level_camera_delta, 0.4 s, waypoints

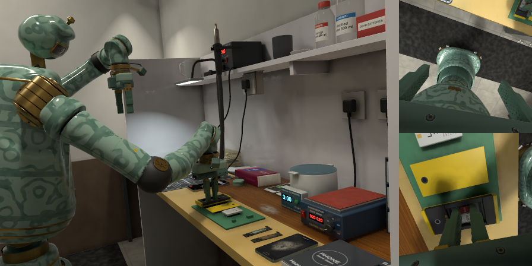R 14 321 1013, 0 100 0, -90 0 -44, 15. L -259 10 1086, 0 100 0, 48 0 -88, 110. Camera 1103, -1 10 99, 100 8 0

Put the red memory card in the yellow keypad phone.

R500498499500500500505 L500500500500500500500
